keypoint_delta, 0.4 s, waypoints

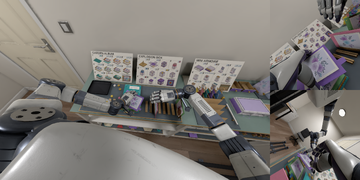R 131 557 297, -65 74 18, -74 -57 -36, 20, tips 15 29 125, 21 64 125, 4 65 125, -13 65 121, -27 67 109. L -22 659 355, 21 94 26, -49 33 -81, 96, tips 15 18 119, 21 -116 118, 4 -114 120, -12 -113 118, -28 -109 99. Base. Head 21 55. Camera 771, 0 82 58, 100 0 0

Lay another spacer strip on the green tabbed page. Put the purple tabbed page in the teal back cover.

R474494473604528524585555545t500500500m499500500r500500501l500500500 L505531546497485438432542476t499497501i500504502r500501500l500500500 B500500500 E500500
